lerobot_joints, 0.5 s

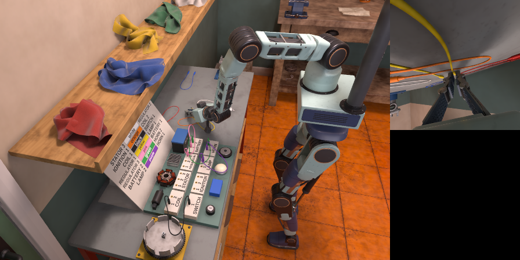R joints -33 71 -14 107 -113 47 3, 598 -12 820, 67 -55 -49, 64 77 0, 8. Torso joints 435. Base. Camera 244 1104 1721, 21 -72 -66, -97 -25 -3
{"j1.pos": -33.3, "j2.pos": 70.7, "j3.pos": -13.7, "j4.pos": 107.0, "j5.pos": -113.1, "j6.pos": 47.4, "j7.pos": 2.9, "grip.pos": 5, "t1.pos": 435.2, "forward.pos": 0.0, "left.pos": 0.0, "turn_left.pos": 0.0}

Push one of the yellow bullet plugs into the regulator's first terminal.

{"j1.pos": -34.6, "j2.pos": 54.5, "j3.pos": -11.0, "j4.pos": 112.1, "j5.pos": -91.1, "j6.pos": 44.2, "j7.pos": -17.1, "grip.pos": 0, "t1.pos": 435.3, "forward.pos": 0.0, "left.pos": 0.0, "turn_left.pos": 0.0}
